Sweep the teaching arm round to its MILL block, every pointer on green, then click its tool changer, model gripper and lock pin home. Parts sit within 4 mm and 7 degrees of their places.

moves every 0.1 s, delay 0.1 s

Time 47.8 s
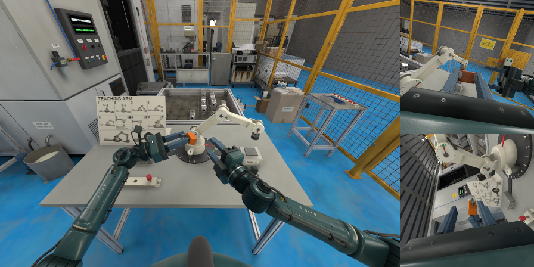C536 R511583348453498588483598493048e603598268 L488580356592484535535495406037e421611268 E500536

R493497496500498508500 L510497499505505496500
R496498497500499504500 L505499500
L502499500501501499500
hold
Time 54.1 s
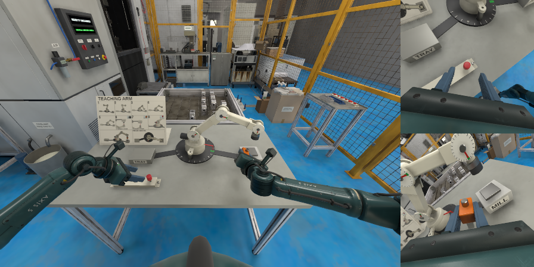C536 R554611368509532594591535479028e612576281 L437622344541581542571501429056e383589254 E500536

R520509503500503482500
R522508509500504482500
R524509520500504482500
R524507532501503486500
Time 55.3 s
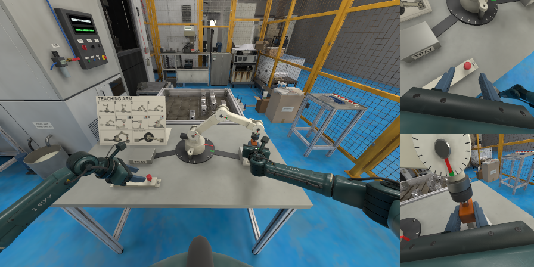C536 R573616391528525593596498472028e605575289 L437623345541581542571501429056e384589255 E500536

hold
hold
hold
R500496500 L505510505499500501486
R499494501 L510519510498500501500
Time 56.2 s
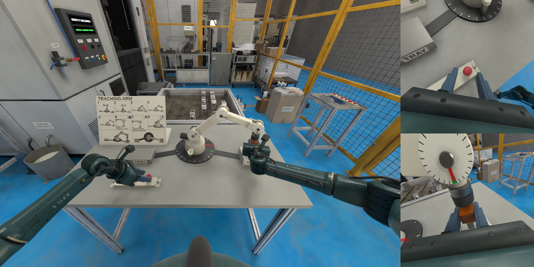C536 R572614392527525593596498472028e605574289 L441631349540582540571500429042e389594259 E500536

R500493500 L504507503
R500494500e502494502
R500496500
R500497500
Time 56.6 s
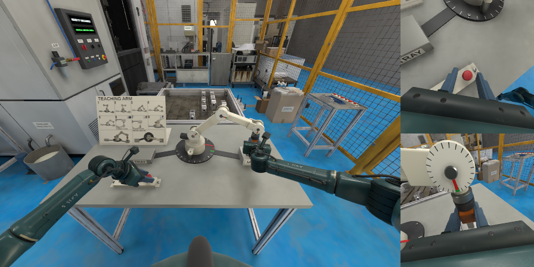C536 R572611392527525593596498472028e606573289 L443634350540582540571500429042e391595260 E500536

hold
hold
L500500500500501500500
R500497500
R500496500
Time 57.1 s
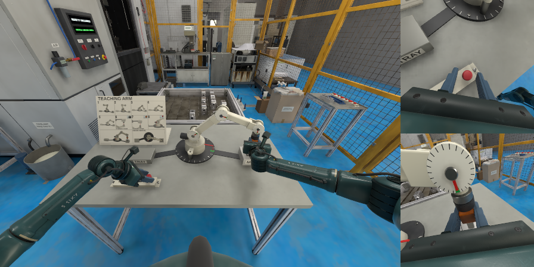C536 R572611392527525593596498472028e606572289 L443634350540582540570500429042e391595260 E500536

hold
hold
R500497500
R500499500
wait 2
R500499500501500500520 L499500500500500500460
L499500500500500500460
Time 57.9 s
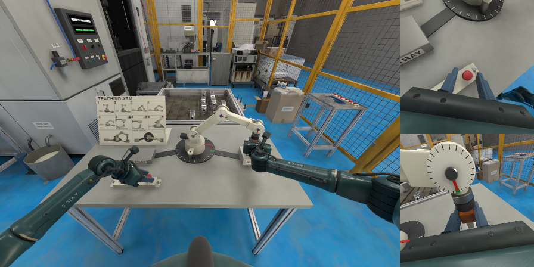C536 R572611392527525593596498472028e606572289 L443634350541582540570500429042e391595260 E500536

L500500500500500500463
L500500500
hold
hold
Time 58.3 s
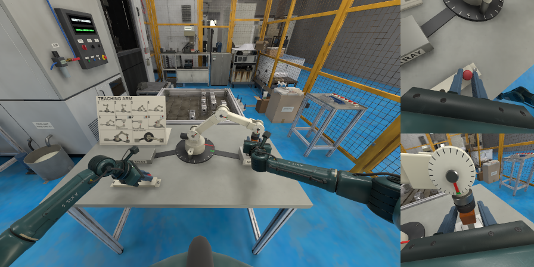C536 R573610392527524593596498472048e606572290 L443634351541582540570500429020e391595261 E500536

R498500495 L500496500
R496497486 L500489500
R494494477 L500480500
R492492470 L500473500
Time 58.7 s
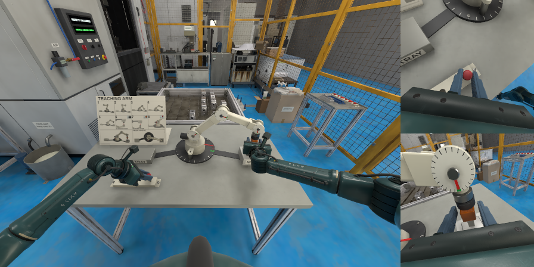C536 R572610389527525593596498472048e607572289 L443632350541582540570500429020e390595261 E500536

R490491465 L504467503
R489490461 L512463510
R490490463 L523468520
R491491468 L534483529e530504538
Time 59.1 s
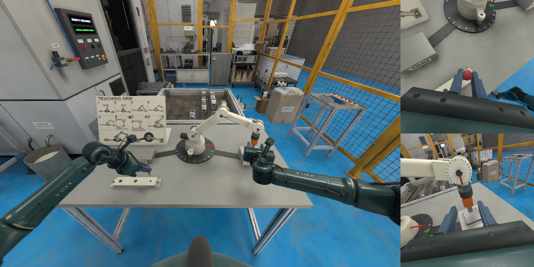C536 R567606375527525593596498472048e612572284 L445618353541582540570500429020e390591266 E500536

R494494478 L540496535
R498498490 L541503537
L541504536
L541504536
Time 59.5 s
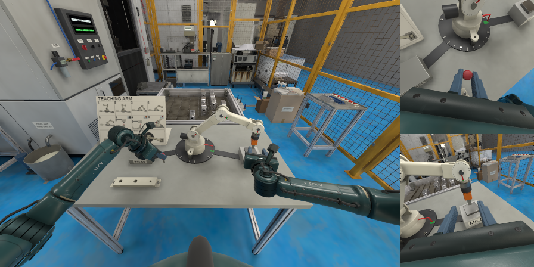C536 R565604365527525593596498472048e614572281 L461615366541582539570499429020e404592282 E500536

L541504536
L540505536
L535504531
L526503523501499500500
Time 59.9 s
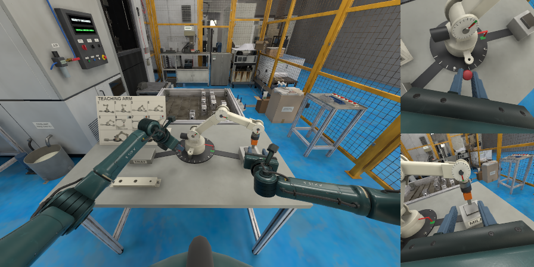C536 R565604365527524593596498472048e614572281 L479617381541583539570499429020e422589296 E500536

L516502515
L508501509
L504501505
L502501502
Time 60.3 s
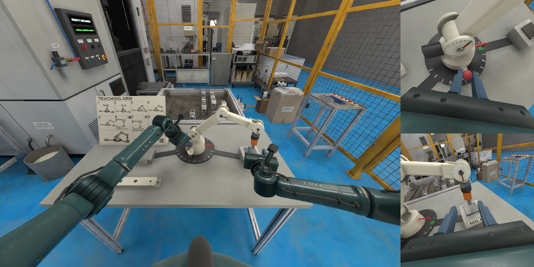C536 R565604365527524593596498472048e614572281 L487618389540582540571500429020e431585301 E500536

hold
hold
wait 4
R500502500
hold
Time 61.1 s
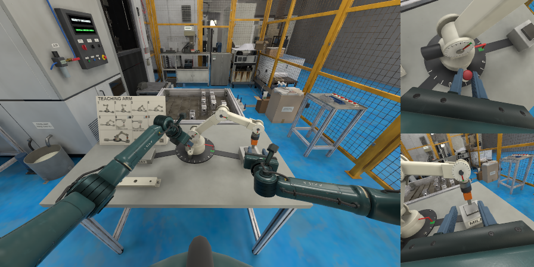C536 R565604365527524593596498472048e614572281 L488618389541582540571500429020e432584302 E500536

hold
hold
L501504499
L501509499501500500500
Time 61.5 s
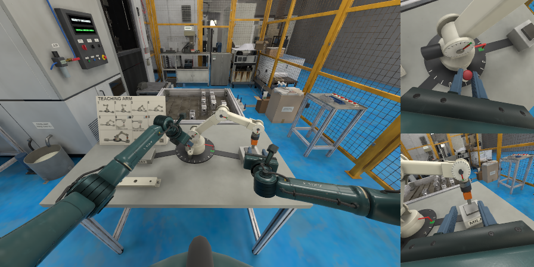C536 R565604365527524593596498472048e614572281 L488618389541582540571500429020e432584301 E500536

L501511499
L500510500
L500510500
L501512500
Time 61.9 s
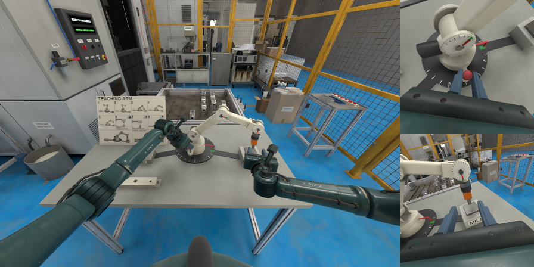C536 R565604365527524593596498472048e614572281 L488623389540582541571500429020e432586300 E500536

L501513500
L501513500
L501515501499500500500
L501515501e508504498
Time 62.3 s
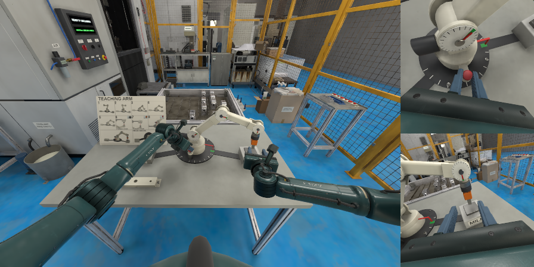C536 R565604365527524593596498472048e614572281 L488627389540582541571501429020e432587300 E500536

L501513501
L502509501
hold
hold
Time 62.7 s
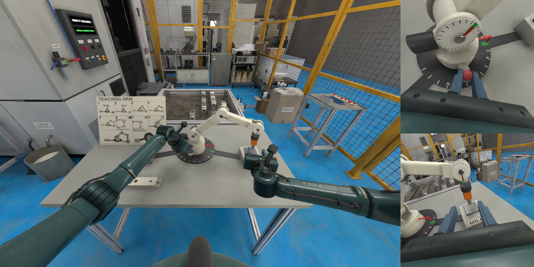C536 R565604365527524593596498472048e614572282 L488629389540582540571500429020e434588300 E500536

L501503500
L500500500500500499500
L500499499
hold
hold
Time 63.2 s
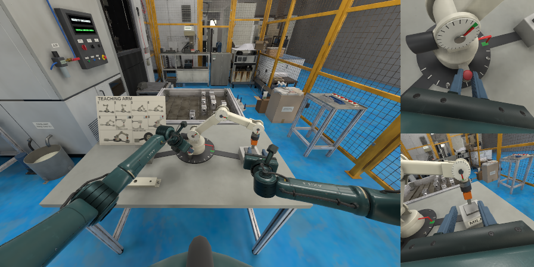C536 R565604365527525593596498472048e614572281 L488629389541582541571500429020e433589299 E500536

L500499500500500500522
hold
hold
L500500500
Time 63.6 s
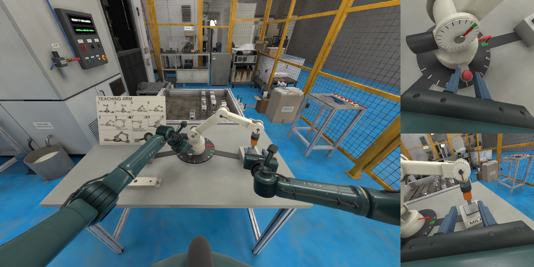C536 R565604365527524593596498472048e614572281 L488629389541582541571500429035e433589299 E500536

hold
hold
L499498499
L495490495
L489480490
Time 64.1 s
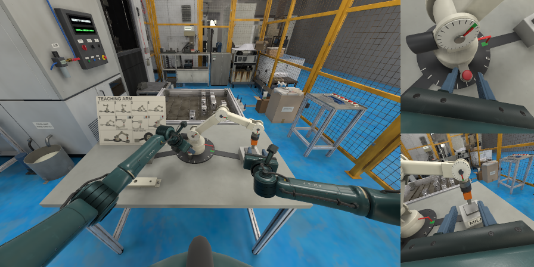C536 R565604365527524593596498472048e614572281 L488629389541582541571500429042e433589299 E500536

L484470484
L481464481
L482464481
L486470484
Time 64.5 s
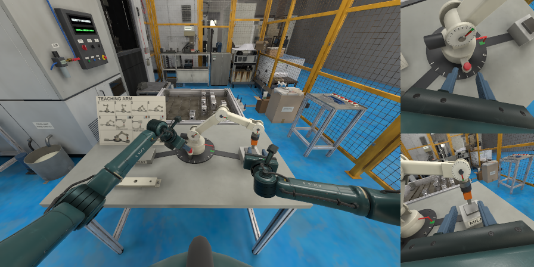C536 R565604365527524593596498472048e614572281 L482617383540582541571500429042e424589296 E500536

L492483491
hold
hold
hold
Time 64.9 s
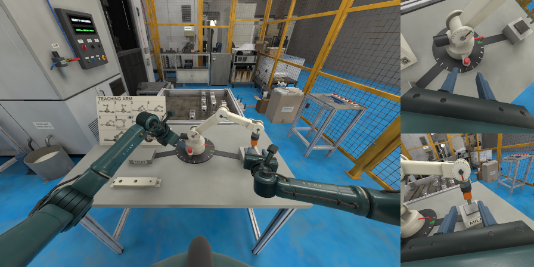C536 R565604365527524593596498472048e614572281 L478609378541582541571500429042e419588295 E500536

hold
hold
hold
hold
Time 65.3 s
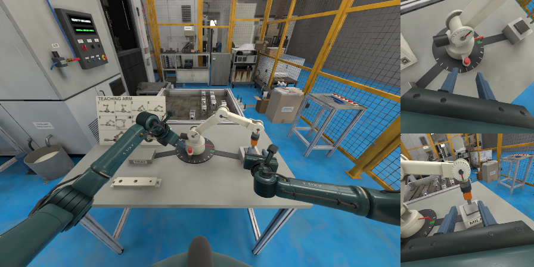C536 R565604365527524593596498472048e614572281 L478609379541582541571500429042e419588295 E500536

hold
hold
hold
hold
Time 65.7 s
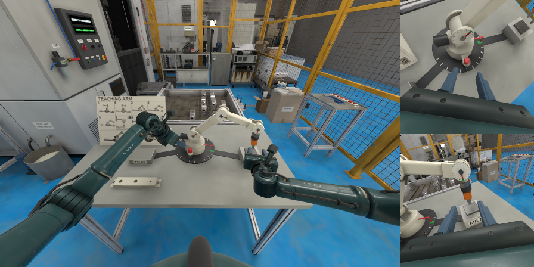C536 R565604365527524593596498472048e614572281 L478609379541582541571500429042e419588296 E500536

done
